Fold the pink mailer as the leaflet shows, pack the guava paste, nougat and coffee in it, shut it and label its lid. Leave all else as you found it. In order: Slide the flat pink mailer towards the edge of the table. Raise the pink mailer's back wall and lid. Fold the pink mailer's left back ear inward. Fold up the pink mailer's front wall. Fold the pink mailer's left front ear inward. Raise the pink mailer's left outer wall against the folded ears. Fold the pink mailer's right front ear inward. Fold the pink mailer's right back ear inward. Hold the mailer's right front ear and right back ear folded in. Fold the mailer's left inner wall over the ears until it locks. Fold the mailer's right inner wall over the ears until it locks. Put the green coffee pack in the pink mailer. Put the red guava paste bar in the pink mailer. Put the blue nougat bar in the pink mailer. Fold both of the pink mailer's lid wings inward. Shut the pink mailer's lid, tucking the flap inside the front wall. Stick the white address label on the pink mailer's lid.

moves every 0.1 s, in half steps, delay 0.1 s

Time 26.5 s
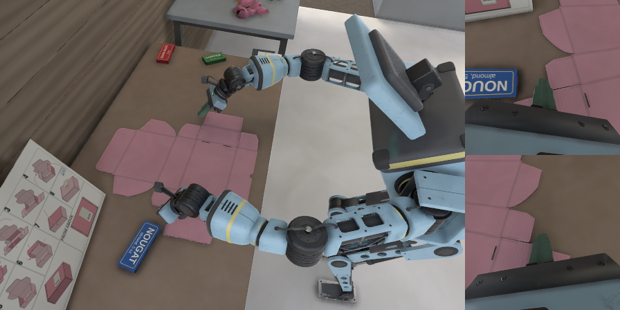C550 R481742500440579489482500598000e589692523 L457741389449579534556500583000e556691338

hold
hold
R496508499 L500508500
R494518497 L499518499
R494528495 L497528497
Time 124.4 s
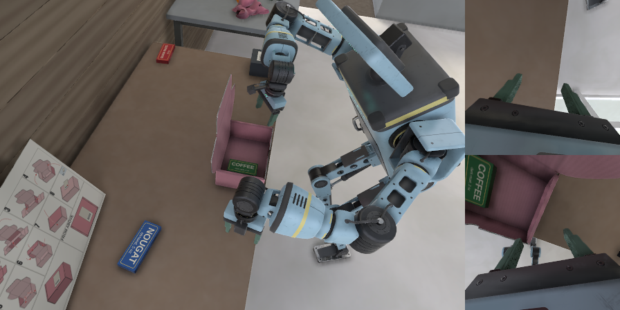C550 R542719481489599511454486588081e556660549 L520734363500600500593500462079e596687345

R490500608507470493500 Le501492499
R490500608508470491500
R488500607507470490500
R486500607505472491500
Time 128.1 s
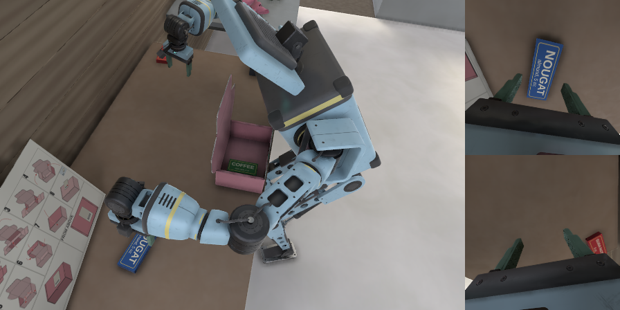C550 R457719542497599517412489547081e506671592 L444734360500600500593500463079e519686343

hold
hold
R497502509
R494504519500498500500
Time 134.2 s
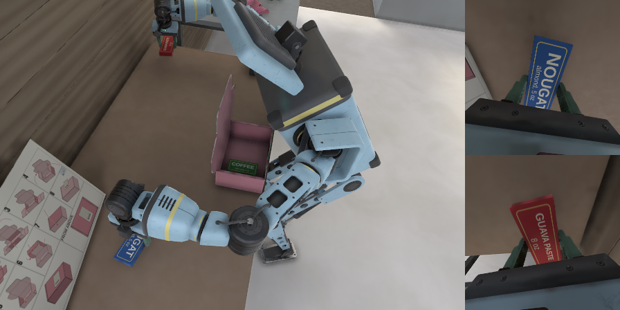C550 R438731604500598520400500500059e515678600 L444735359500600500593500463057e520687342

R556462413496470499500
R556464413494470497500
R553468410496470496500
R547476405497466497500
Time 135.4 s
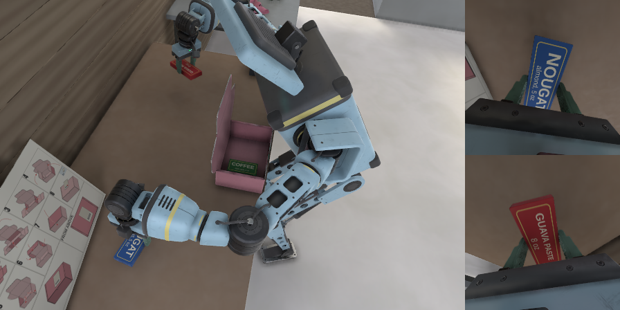C550 R464719545492599511425501433059e515674599 L444735359500600500593500463057e520687342

hold
hold
R500498500
hold
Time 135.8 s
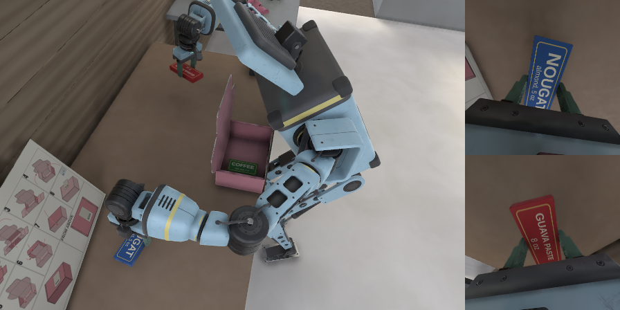C550 R464719540491599509430500428059e513673598 L444735359500600500593500463057e520687342

hold
B498501499
B491505494
B483512488
B474518482
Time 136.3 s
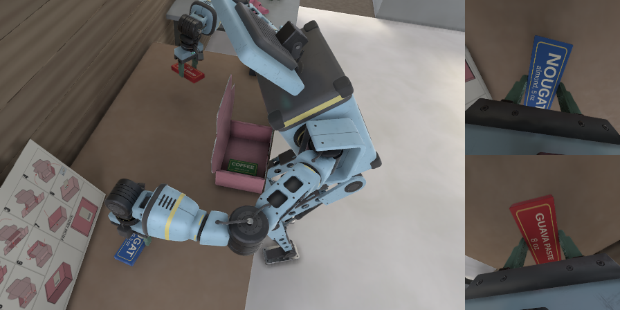C550 R467720540491599509429500429059e515673598 L445735360500600500593500462057e520687342

B466523477
B460527472
B455531468
B451534465
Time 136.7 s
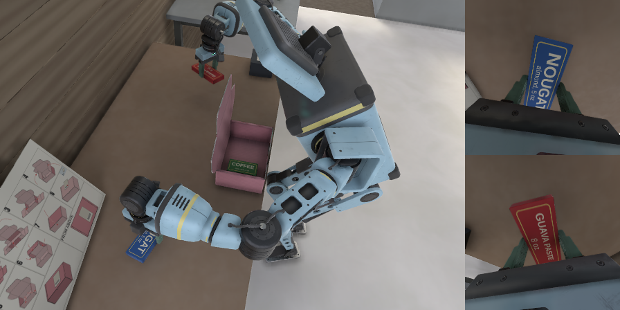C550 R490720541492599509424500435059e540673595 L454735362500600500589500455057e527687339

B448536464
B447537463
B448537463
B451535465
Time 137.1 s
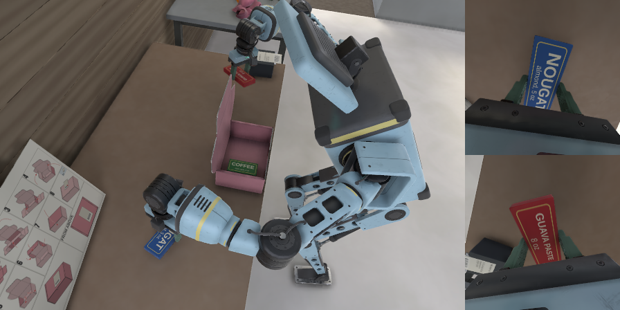C550 R520719538493599510418500442059e578673586 L466735364500600500585500447057e537687334

B454532467
B459528471
B465524475
B472519480
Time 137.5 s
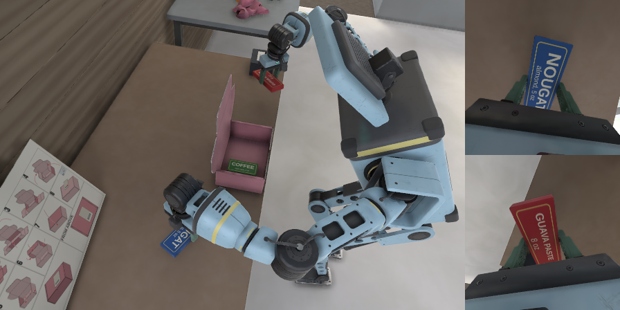C550 R553719532494599511412500452059e613673575 L480735365500600500578500438057e546687328

B480514486
B489508492
hold
hold
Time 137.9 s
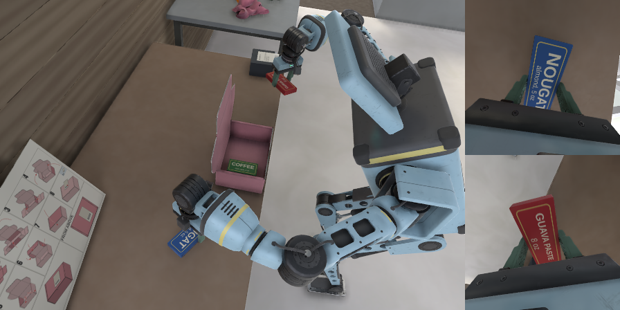C550 R563719529494599511411500455059e628673568 L485735365500600500576500435057e550687325

hold
hold
hold
R500498492500498500500
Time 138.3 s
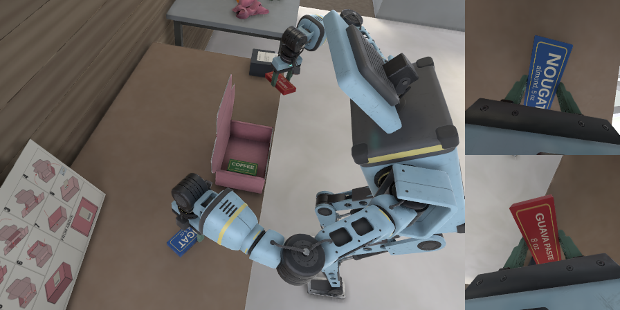C550 R563719529494599511411500455059e628673568 L484735366500600500576500435057e550687325

R496500480500494500500
R493498455500484500500
R487498431500474503500
R481498412500468503500
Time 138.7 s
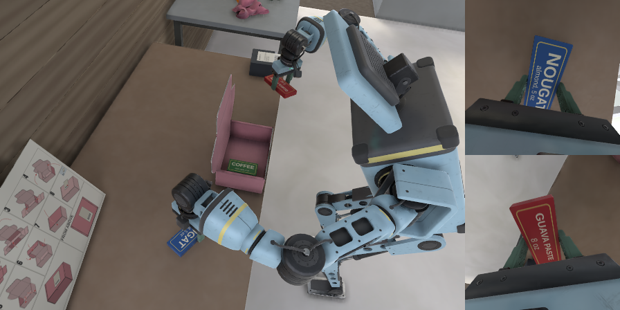C550 R562719522493599511415500448059e624672567 L484735366500600500576500435057e550687325

R476498399500464503500e425478466
R471500396500462503500e419472455
R466500398500462503500e419476449
R461500401502464504500e419484444
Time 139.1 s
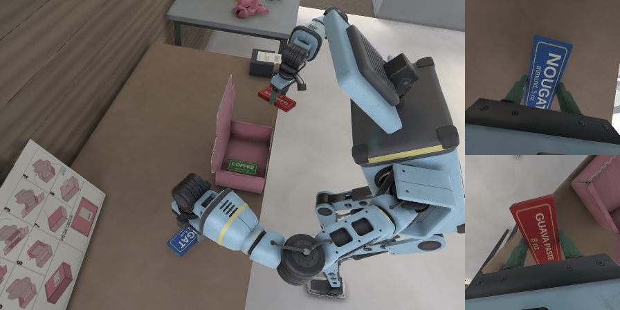C550 R556719500488599509433499426059e608668560 L484735366500600500576500435057e550687325

R452502404502466504500e418490435
R445504406503466503500e422490431
R441506407503468503500
R441506410502468504500
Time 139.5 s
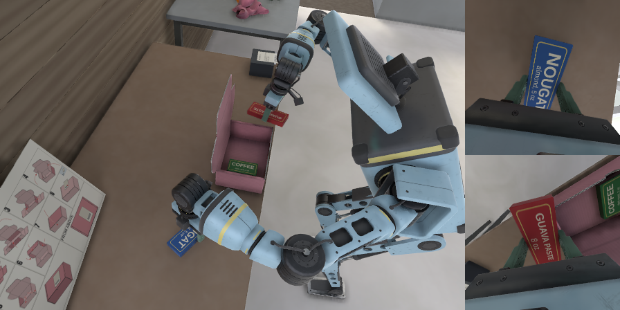C550 R544720479484598507455499411059e590665546 L484735366500600500576500435057e550687325

R441506413502470504500
R446506423502472504500
R456504435502476504500
R473502459500486503500e482496464
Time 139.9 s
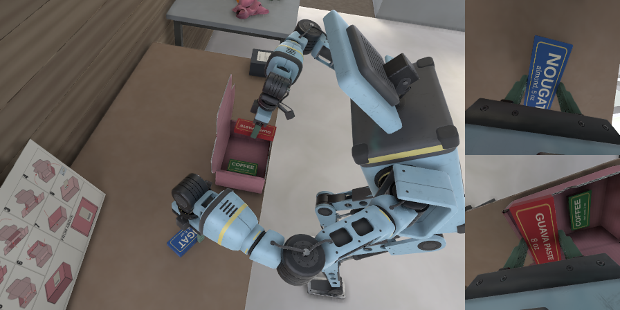C550 R532722460481598505476500403059e577666529 L484735366500600500576500435057e550687325

R485498481499494501500
R494498495
hold
hold
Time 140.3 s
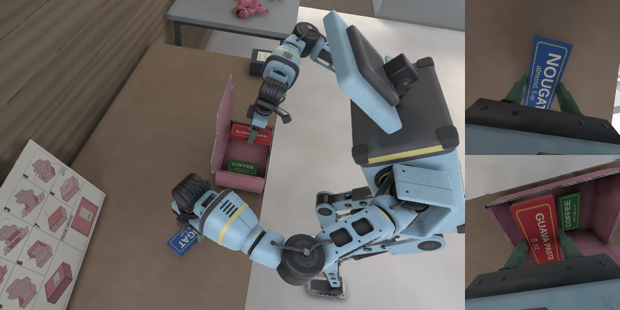C550 R529722456480598504480500402059e574666523 L484735366500600500576500435057e550687325

hold
hold
hold
R499498501
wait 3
R500508500
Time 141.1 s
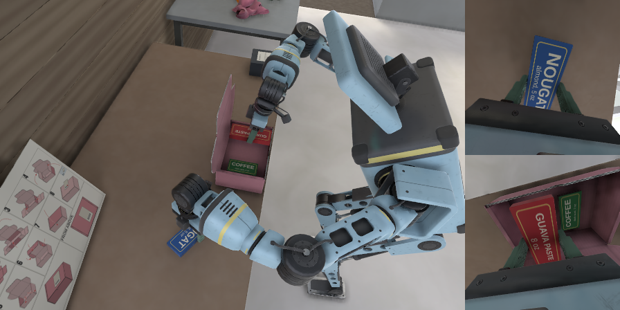C550 R529722456480598504480499402059e574666523 L484735366500600500576500435057e550687325

R497524500
R493550502
R490570499
R493578499
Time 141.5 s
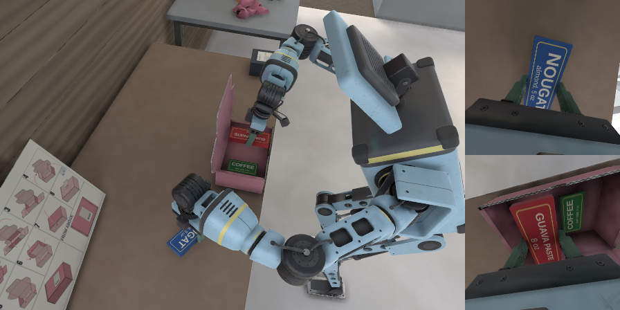C550 R528728457480598504480500402059e573669523 L484735366500600500576500435057e550687325

R496574499
R499556501
R500538500500500500516
R500520500
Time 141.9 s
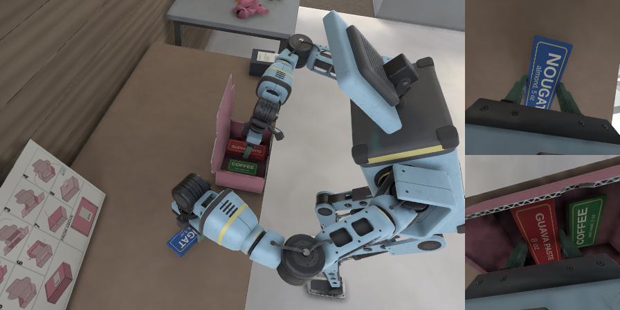C550 R527744456480598504480500402059e572678522 L484735366500600500576500435057e550687325

hold
hold
hold
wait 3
R500494500 L507496504
